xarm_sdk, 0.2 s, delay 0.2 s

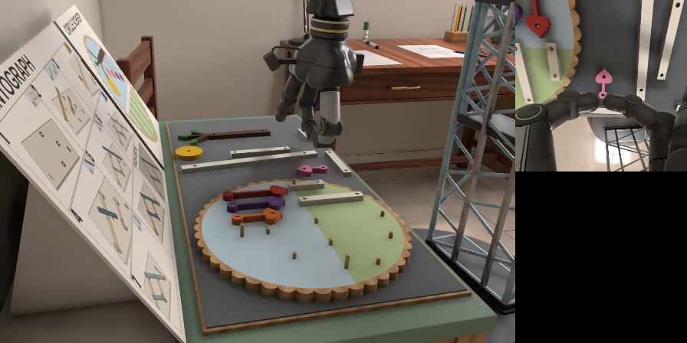R 545 172 833, 4 -2 -100, -10 -99 2, 4, tips 0 -15 158, 30 117 164, 0 13 160, -30 125 157. Camera 882 869 1123, -29 -86 -42, -95 31 2
arm.set_servo_cartesian([544.6, 172.4, 832.9, 179.0, -2.7, -5.9])
arm.set_gripper_position(24)
arm.move_thumb(0.0, -14.9, 157.8)
arm.move_index(30.3, 116.9, 163.8)
arm.move_middle(0.0, 12.7, 160.3)
arm.move_ring(-30.3, 124.9, 156.7)

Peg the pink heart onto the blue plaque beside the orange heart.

arm.set_servo_cartesian([539.1, 166.9, 814.6, 177.0, -0.1, -5.8])
arm.set_gripper_position(23)
arm.move_thumb(0.0, -15.4, 158.0)
arm.move_index(30.3, 124.3, 157.9)
arm.move_middle(0.0, 12.6, 160.4)
arm.move_ring(-30.3, 125.6, 156.3)
